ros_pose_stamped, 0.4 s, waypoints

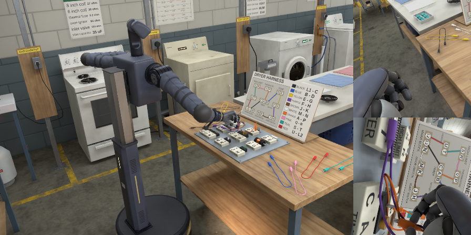R 477 -398 79, 49 -71 -50, 84 54 6, 1, tips 18 34 107, 19 55 108, 7 45 62, -10 44 56, -22 42 51. L 319 431 272, -6 -33 -94, -99 17 0, 13, tips 17 -27 106, 18 -67 108, 6 -44 74, -10 -40 66, -21 -39 60. Base. Camera -757 -1612 865, 50 78 -38, 82 -57 -8
right_pose: {position: {x: 0.4774, y: -0.3984, z: 0.0791}, orientation: {x: 0.427, y: 0.754, z: -0.216, w: 0.450}}
right_gripper: {position: 0.0006}
right_thumb: {thumb_x: 0.0182, thumb_y: 0.0345, thumb_z: 0.1065}
right_index: {index_x: 0.0186, index_y: 0.0551, index_z: 0.1082}
right_middle: {middle_x: 0.0065, middle_y: 0.0451, middle_z: 0.0624}
right_ring: {ring_x: -0.0100, ring_y: 0.0437, ring_z: 0.0559}
right_little: {little_x: -0.0218, little_y: 0.0417, little_z: 0.0508}
left_pose: {position: {x: 0.3195, y: 0.4312, z: 0.2716}, orientation: {x: 0.635, y: -0.753, z: 0.110, w: 0.131}}
left_gripper: {position: 0.0134}
left_thumb: {thumb_x: 0.0172, thumb_y: -0.0268, thumb_z: 0.1064}
left_index: {index_x: 0.0176, index_y: -0.0668, index_z: 0.1080}
left_middle: {middle_x: 0.0063, middle_y: -0.0436, middle_z: 0.0745}
left_ring: {ring_x: -0.0101, ring_y: -0.0397, ring_z: 0.0658}
left_little: {little_x: -0.0215, little_y: -0.0391, little_z: 0.0597}
base: {forward: 0.0000, left: 0.0000, turn_left: 0.000}

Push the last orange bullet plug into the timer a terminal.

right_pose: {position: {x: 0.4764, y: -0.4033, z: 0.0718}, orientation: {x: 0.413, y: 0.746, z: -0.220, w: 0.473}}
right_gripper: {position: 0.0005}
right_thumb: {thumb_x: 0.0191, thumb_y: 0.0504, thumb_z: 0.0976}
right_index: {index_x: 0.0216, index_y: 0.0400, index_z: 0.0983}
right_middle: {middle_x: 0.0065, middle_y: 0.0451, middle_z: 0.0626}
right_ring: {ring_x: -0.0100, ring_y: 0.0438, ring_z: 0.0557}
right_little: {little_x: -0.0214, little_y: 0.0417, little_z: 0.0510}
left_pose: {position: {x: 0.3198, y: 0.4316, z: 0.2713}, orientation: {x: 0.635, y: -0.753, z: 0.110, w: 0.132}}
left_gripper: {position: 0.0133}
left_thumb: {thumb_x: 0.0171, thumb_y: -0.0271, thumb_z: 0.1053}
left_index: {index_x: 0.0176, index_y: -0.0670, index_z: 0.1080}
left_middle: {middle_x: 0.0063, middle_y: -0.0437, middle_z: 0.0742}
left_ring: {ring_x: -0.0102, ring_y: -0.0398, ring_z: 0.0649}
left_little: {little_x: -0.0207, little_y: -0.0391, little_z: 0.0593}
